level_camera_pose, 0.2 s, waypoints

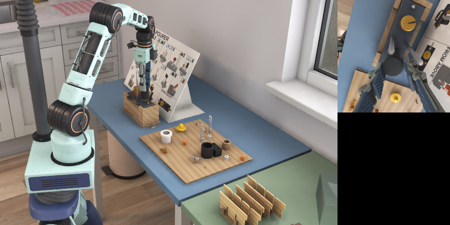R -98 828 1788, 0 100 1, 38 -1 92, 36. Base. Camera 1001, 0 48 88, 100 -1 0
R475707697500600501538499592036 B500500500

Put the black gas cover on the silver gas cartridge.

R475708697500600501538499592030
